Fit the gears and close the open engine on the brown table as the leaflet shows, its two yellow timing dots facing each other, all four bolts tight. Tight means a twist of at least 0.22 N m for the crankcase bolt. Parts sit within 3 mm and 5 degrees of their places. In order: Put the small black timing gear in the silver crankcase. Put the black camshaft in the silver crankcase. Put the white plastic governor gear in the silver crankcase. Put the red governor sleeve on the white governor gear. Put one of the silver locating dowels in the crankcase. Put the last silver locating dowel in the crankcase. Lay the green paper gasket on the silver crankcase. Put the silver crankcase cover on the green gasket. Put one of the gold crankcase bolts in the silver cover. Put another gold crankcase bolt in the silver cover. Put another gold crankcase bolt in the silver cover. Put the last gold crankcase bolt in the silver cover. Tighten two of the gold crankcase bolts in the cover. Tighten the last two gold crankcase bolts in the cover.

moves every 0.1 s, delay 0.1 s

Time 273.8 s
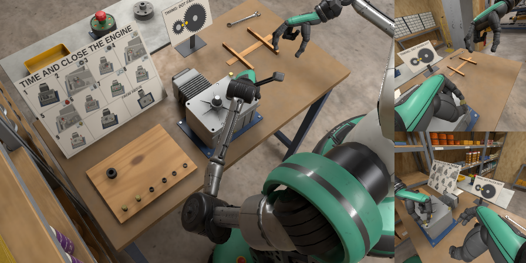C560 R576704446476582448409500542057t515511624i524582625m506583626r490540566l478539559e675681410 L551721414543590509518501402002t516467624i516443626m507456567r490458560l479460554e511699306

L498504500500500495500
L498504500
L499503500
L500502500
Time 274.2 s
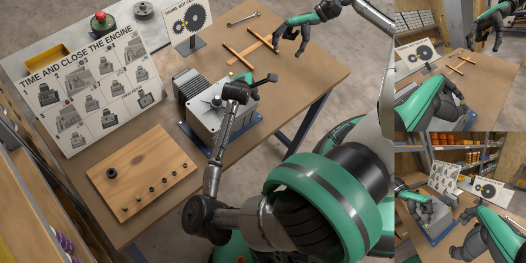C560 R576704446476582448409500542057t515511624i524582625m506583626r490540566l478539559e675681410 L551723415547588509518500402002t516467624i516443626m507456567r490458560l479459554e511700305

hold
L500501500
L500502500
hold
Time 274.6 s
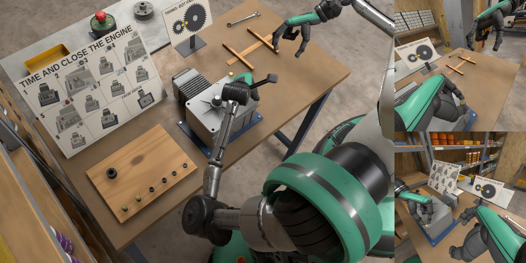C560 R576704446476582448409500542057t515511624i524582625m506583626r490540566l478539559e675681410 L551724415547588509518501402002t516467624i516443626m507456567r490458560l479459554e511700305

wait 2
L500500499
L500501499
L500501500499500500500
L500501500
L500501500
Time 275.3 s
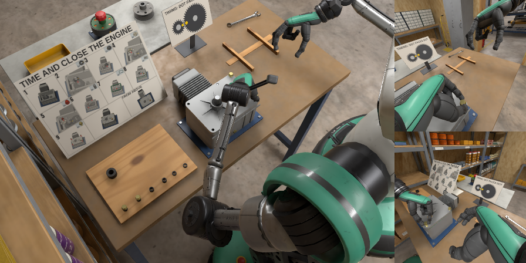C560 R576704446476582448409500542057t515511624i524582625m506583626r490540566l478539559e675681410 L551724414547588509518500402002t516467624i516443626m507456567r490458560l479459554e512700305

L500503500
L500503500
L500504500
L500504499
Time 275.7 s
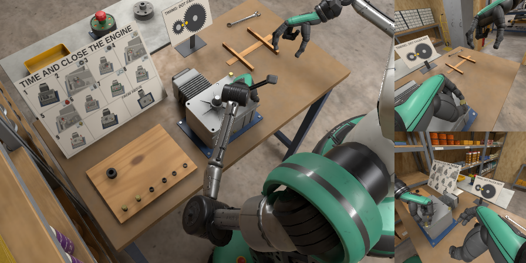C560 R576704446476582448409500542057t515511624i524582625m506583626r490540566l478539559e675681410 L551725414547588508518500402002t516467624i516443626m507456567r490458560l479459554e512700305

L500504499
L500503500m500500501
L500499500t501494499i501507498
Lt501494498m500499500
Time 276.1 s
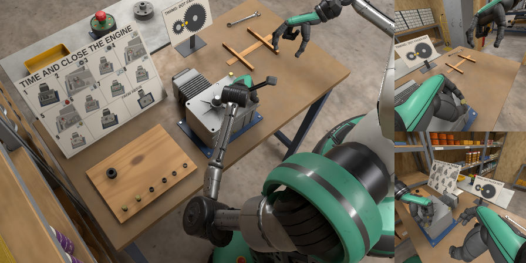C560 R576704446476582448409500542057t515511624i524582625m506583626r490540566l478539559e675681410 L551726415547588509518500402002t516466624i516442626m507457567r490458560l479459554e512700305

Li501507497m500499499r500500499l500500499
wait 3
Lt500495499i500505499
L500500499l500500501
L500501499r500500501
L500502499i501506498m500501501
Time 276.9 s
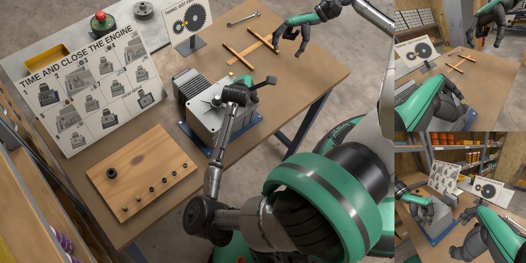C560 R576704446476582448409500542057t515511624i524582625m506583626r490540566l478539559e675681410 L551726414547588509518500402002t516466624i516442626m507456567r490459560l478460554e512700305

L500500500
Lt501495499i501507498
Lm500500499
Lr500500499
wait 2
Li501506498l501500499
Lt500498499i500503499l501500500
L500500499500501500500t500501500i500499500l500500501
Lt500501500i500499500l500500501
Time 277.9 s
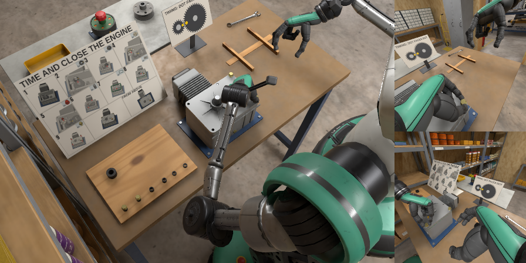C560 R576704446476582448409500542057t515511624i524582625m506583626r490540566l478539559e675681410 L551726415547588508518500402002t516467624i516442626m507456567r490459559l479460554e512700305

Lt500502500i500498500
Lt500503500i500498500
Lt500504500i499496500
Lt500505500i499492499m500500502r500500502l500500502
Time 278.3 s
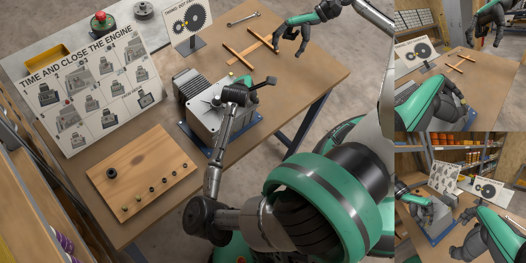C560 R576704446476582448409500542057t515511624i524582625m506583626r490540566l478539559e675681410 L551726414547588508517500401008t515470624i516439626m507456567r490459559l478460555e512700305

Lt500503500i499494499
Li500497500m500500502
Lm499500502r500500502l500500502
L500498500m499500502
L500497500m500500502r500500502
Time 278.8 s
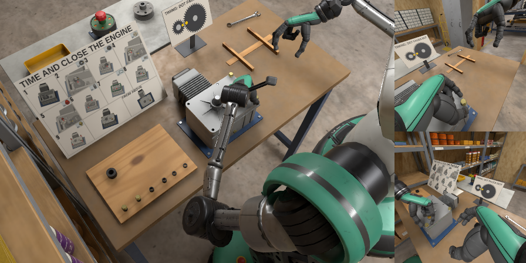C560 R576704446476582448409500542057t515511624i524582625m506583626r490540566l478539559e675681410 L551726414547588508517500402013t515473624i515433626m506457569r490459562l478460557e512700305

L500494500m500500502r500500502l501500501
L500491500m500500502r500500502
L500487500m500500502l501501501
L500484500m500500502r500501501
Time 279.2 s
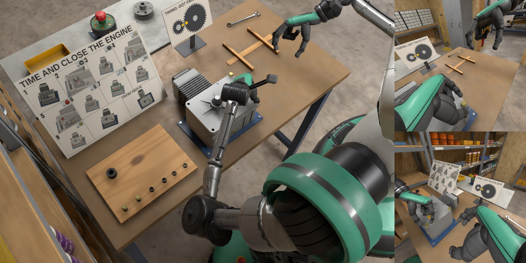C560 R576704446476582448409500542057t515511624i524582625m506583626r490540566l478539559e675681410 L551724414547588508517500402013t515473624i515433626m506457572r490459564l479460559e511700305

L500485500m500500502r500501501
L500488500r500501501
L501493500
hold
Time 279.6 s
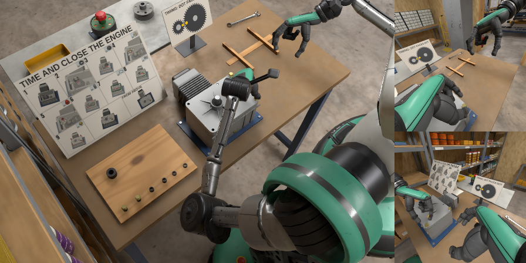C560 R576704446476582448409500542057t515511624i524582625m506583626r490540566l478539559e675681410 L551718414547588508517500402013t515473624i515433626m506457574r490460566l479461559e510699307

hold
hold
L496495496502498500500t500501500
L491490492504496500500
L482485483506494501500
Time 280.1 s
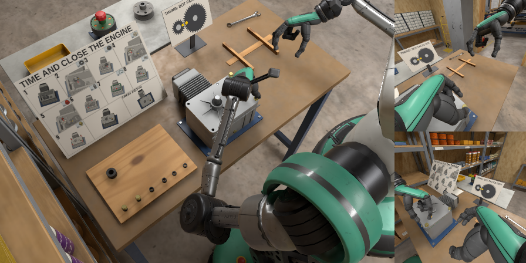C560 R576704446476582448409500542057t515511624i524582625m506583626r490540566l478539559e675681410 L550716413547587511520502402014t515474624i515433626m506457574r490460566l479461559e510699304

L474484476509491501500
L467488468511489501500
L462494464511488502500
L461498463511488503500
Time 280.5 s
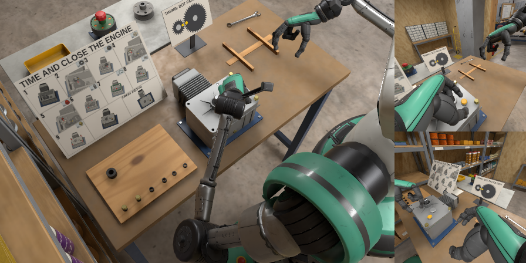C560 R576704446476582448409500542057t515511624i524582625m506583626r490540566l478539559e675681410 L539711404543586527531514406014t515474624i515433626m506457574r490460566l479461559e507699291

L461500464511488503500
L461501463511488503500
L459502462511488504500
L459502461511488505500
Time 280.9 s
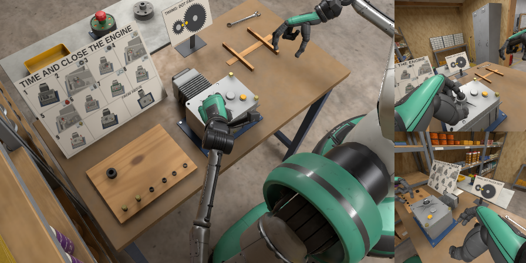C560 R576704446476582448409500542057t515511624i524582625m506583626r490540566l478539559e675681410 L523711389533582547545530416014t515474624i515433626m506457574r490460566l479461559e507693265

L459502462511488506500
L461503463509487506500
L461506464505487505500
L461510465500487502500
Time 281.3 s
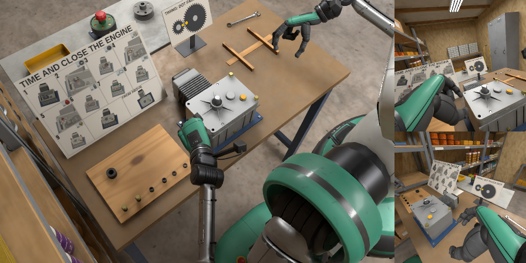C560 R576704446476582448409500542057t515511624i524582625m506583626r490540566l478539559e675681410 L507711374517577562555545430014t515474624i515433626m506457574r490460566l479461559e515684244

L460514467496487499500
L459519467492487496500
L458521467490487494500
L459522466489486493500
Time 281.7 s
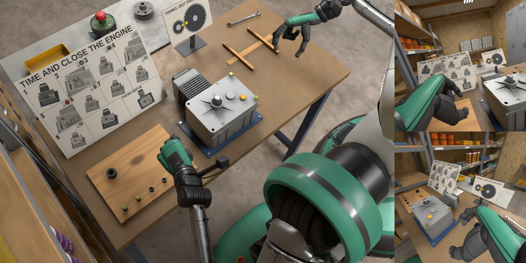C560 R576704446476582448409500542057t515511624i524582625m506583626r490540566l478539559e675681410 L489718359508581558569537438014t515474624i515433626m506457574r490460566l479461559e523677234

L459522466490486493500
L461521467491487492500
L462520469491488492500e488482497
L462520469491488491500
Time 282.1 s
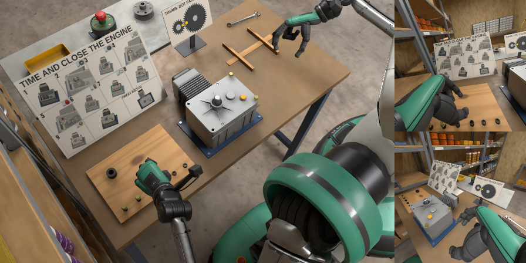C560 R576704446476582448409500542057t515511624i524582625m506583626r490540566l478539559e675681410 L474727345508587549583521448014t515474624i515433626m506457574r490460566l479461559e521671231

L461522469492488491500
L464524470493488491500
L469524473493489492500
L477519481495492494500
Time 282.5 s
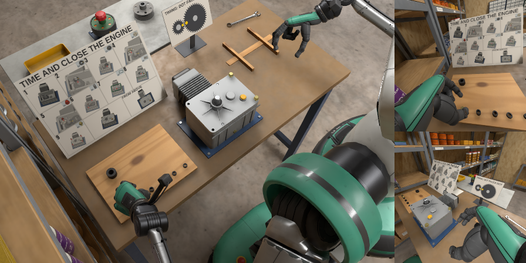C560 R576704446476582448409500542057t515511624i524582625m506583626r490540566l478539559e675681410 L461735333512590543591507460014t515474624i515433626m506457574r490460566l479461559e516666232

L485512488497495496500
L493506494
L498501498499499499500
L500500500
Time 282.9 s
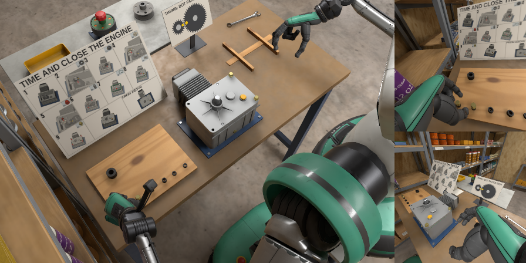C560 R576704446476582448409500542057t515511624i524582625m506583626r490540566l478539559e675681410 L456740329514590540594500465014t515474624i515433626m506457574r490460566l479461559e513665233

hold
hold
L501502502
L502506504
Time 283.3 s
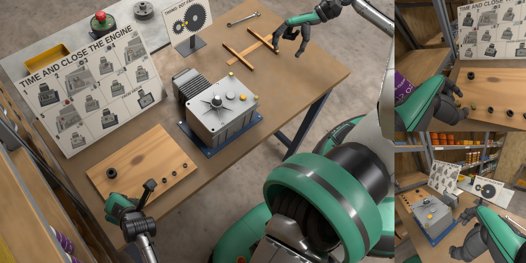C560 R576704446476582448409500542057t515511624i524582625m506583626r490540566l478539559e675681410 L456740329515591540594500466014t515474624i515433626m506457574r490460566l479461559e513665233

L504512508
L505516511e497512508
L505517512e498515509
L504516510e500515508
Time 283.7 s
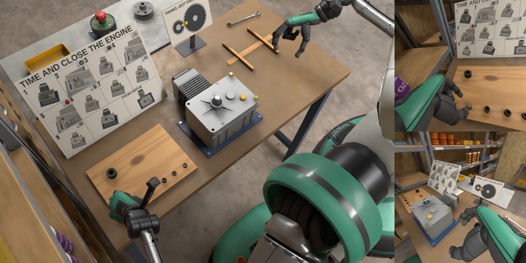C560 R576704446476582448409500542057t515511624i524582625m506583626r490540566l478539559e675681410 L458746333515591540594500466014t515474624i515433626m506457574r490460566l479461559e512669236

L503513506e502513506
L502510502e502509504
L500507500e502505502
L500504500e501503501
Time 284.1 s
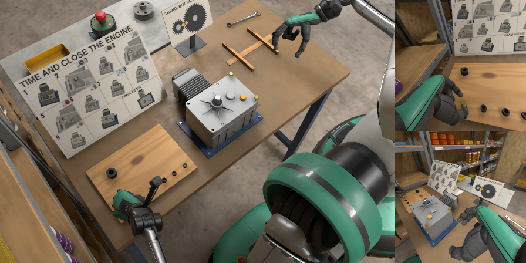C560 R576704446476582448409500542057t515511624i524582625m506583626r490540566l478539559e675681410 L458750335515591540594500466014t515474624i515433626m506457574r490460566l479461559e512673238

Le501501500
hold
hold
L501500499500500501500
L502500499t500497500i500504500
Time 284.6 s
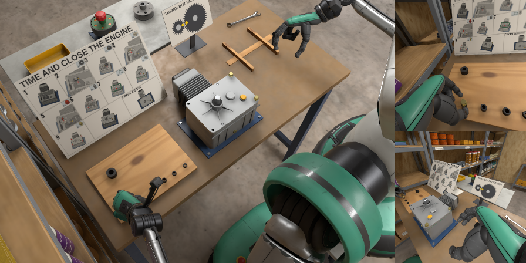C560 R576704446476582448409500542057t515511624i524582625m506583626r490540566l478539559e675681410 L458751335515591540594500466014t515474624i515433626m506457574r490460566l479461559e513674238

Lt500495500i500506500
Lt500495500i500506500
Lt500495500i501507500
Lt500496500i501507500
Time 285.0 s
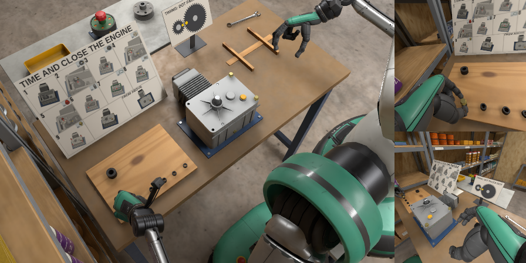C560 R576704446476582448409500542057t515511624i524582625m506583626r490540566l478539559e675681410 L459751334514591540594501466007t515470624i515438626m506457574r490460566l479461559e513674238

Lt500496500i501503500
Li500501499
Lt500496499i501508498
Lt500492497i501513496m500500497r500500498l500500498
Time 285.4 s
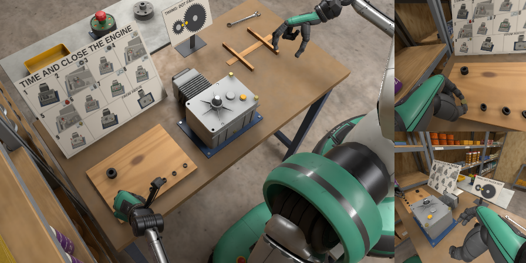C560 R576704446476582448409500542057t515511624i524582625m506583626r490540566l478539559e675681410 L459751334514591540594501466003t515467625i516441626m506457574r490460566l479461559e513674238

Lt501491497i502514496r500500497
Lm500500497r500500497l501500497
Lt501491497m500500497r500500497
Lm500500497r500500497l501499498
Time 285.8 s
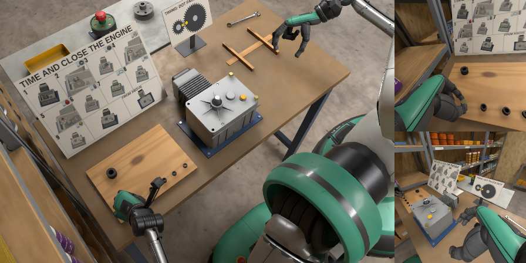C560 R576704446476582448409500542057t515511624i524582625m506583626r490540566l478539559e675681410 L458751334514591540594501466001t515466624i516443626m506457571r490460563l479461557e513674238

Lm500500497r500500497l500500498
hold
Lm500500497r500499497l500500498
L501499499
L501498499m500500497l500499498
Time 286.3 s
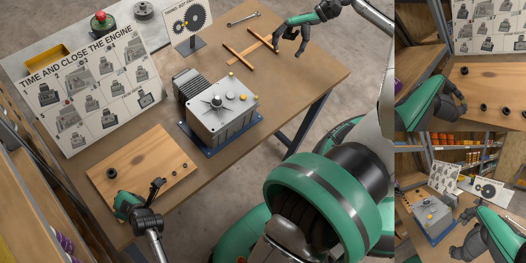C560 R576704446476582448409500542057t515511624i524582625m506583626r490540566l478539559e675681410 L458751334514591540594501466001t515466624i516443626m506456567r490460559l479460554e513674238

L501495500r500499498
L501491500
L501487501m500499498r499499499l500499499
L502484504500501500500
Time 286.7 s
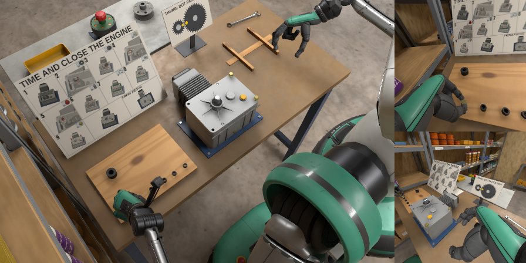C560 R576704446476582448409500542057t515511624i524582625m506583626r490540566l478539559e675681410 L459749334514591540594501466002t515466624i516443626m507456564r490459557l478459552e513673238

L506480511500503501500
L510476520500506501500i502511496r500498499e487486503
L514474529500509501500
L518473537501512500500
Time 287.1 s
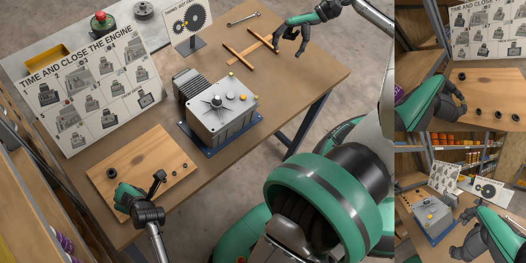C560 R576704446476582448409500542057t515511624i524582625m506583626r490540566l478539559e675681410 L461741338514591539592502462002t515467624i516444626m507455563r490458556l478459551e511670237

L521474540501513500500
L521473541501513501500
L521473540500513501500
L520474539501513501500
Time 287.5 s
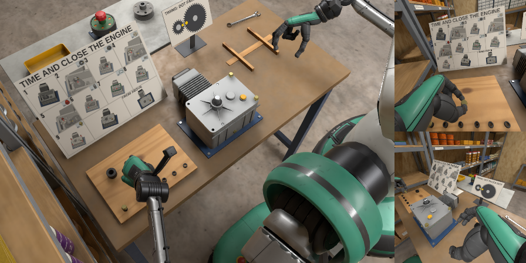C560 R576704446476582448409500542057t515511624i524582625m506583626r490540566l478539559e675681410 L469731354520591537585503447002t515467624i517444626m507455563r490457556l478459551e502666244

L520475539501513500500
L521475540501513500500
L521477543501513501500
L522482544501513501500
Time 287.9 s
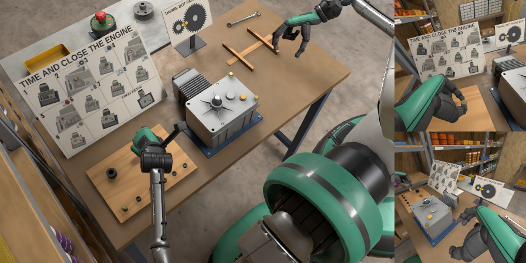C560 R576704446476582448409500542057t515511624i524582625m506583626r490540566l478539559e675681410 L478719372526591532572504431002t515467624i517444626m507455563r490457556l478459551e497674257

L523488546501513500500t503490497i501510496
L525493547502513500500
L524498546502513501500
L522502542501512501500
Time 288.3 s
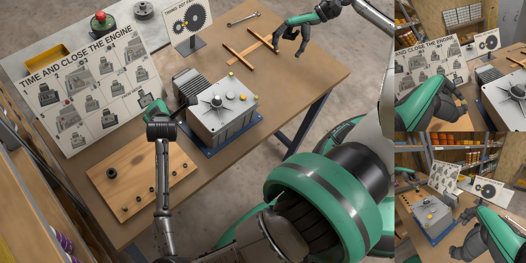C560 R576704446476582448409500542057t515511624i524582625m506583626r490540566l478539559e675681410 L486715389531591529560505420002t516467624i516444626m507455563r490457556l478459551e496683271

L518506536501510501500
L515510529501508500500
L512511521501506500500
L507509514501504500500
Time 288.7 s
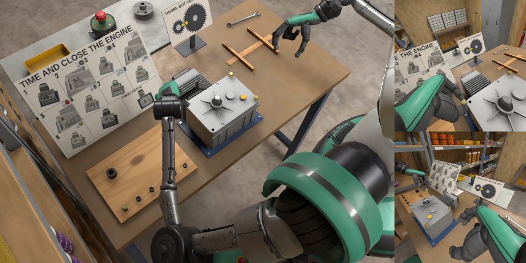C560 R576704446476582448409500542057t515511624i524582625m506583626r490540566l478539559e675681410 L494718404534591525547506412002t517467624i516444626m507455563r490457556l478459551e497688286

L503506507501502500500
L501503502501501500500t500490497
hold
hold
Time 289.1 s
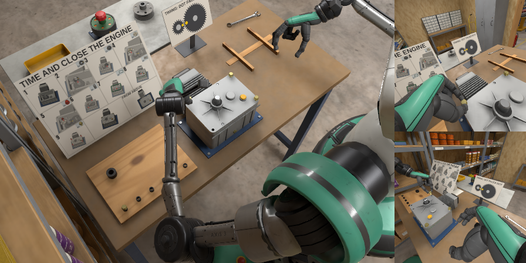C560 R576704446476582448409500542057t515511624i524582625m506583626r490540566l478539559e675681410 L496721408535590524543507410002t517467624i516444626m507455563r490457556l478459551e498689290

hold
hold
L499500501499500499500
L498502501498500498500
